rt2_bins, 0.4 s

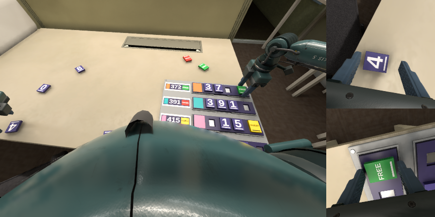R 412 -440 32, 1 0 -100, -97 25 -1, 58. L 378 563 53, 1 46 -89, 100 -1 1, 68. Base. Head -8 58. Camera 98 -10 449, 53 -8 -85, -14 -99 0

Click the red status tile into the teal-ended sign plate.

0 137 134 149 129 124 119 121 128 128 128 128 128 128 98 128 128 128 128 128
